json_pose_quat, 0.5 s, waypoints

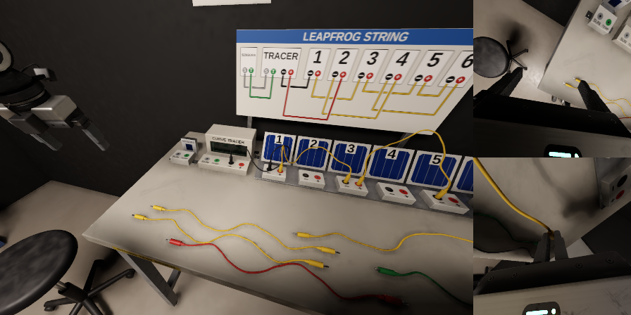R 271 -645 74, -6 -51 -86, 74 -60 30, 10. L 470 390 219, 26 0 -97, 0 -100 0, 110. Base. Head 0 37. Camera 127 0 437, 80 0 -60, 0 -100 0
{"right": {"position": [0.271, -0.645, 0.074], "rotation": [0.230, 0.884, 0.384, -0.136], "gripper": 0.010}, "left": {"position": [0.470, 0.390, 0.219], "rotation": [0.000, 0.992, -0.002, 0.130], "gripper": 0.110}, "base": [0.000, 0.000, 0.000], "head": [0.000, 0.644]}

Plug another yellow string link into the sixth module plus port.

{"right": {"position": [0.308, -0.682, 0.102], "rotation": [0.208, 0.963, 0.167, 0.041], "gripper": 0.000}}
